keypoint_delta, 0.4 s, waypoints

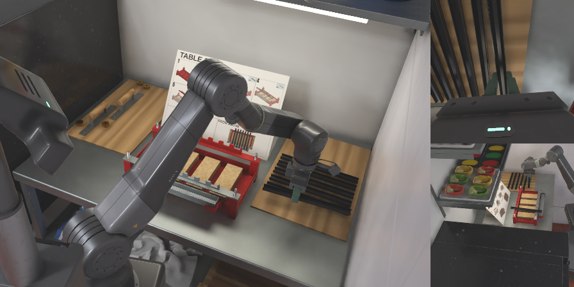R 303 927 922, 0 100 0, -35 0 -94, 19. Base. Camera 982, 4 62 78, 100 -6 0

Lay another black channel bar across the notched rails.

R444436515489501485514501519 B500500500
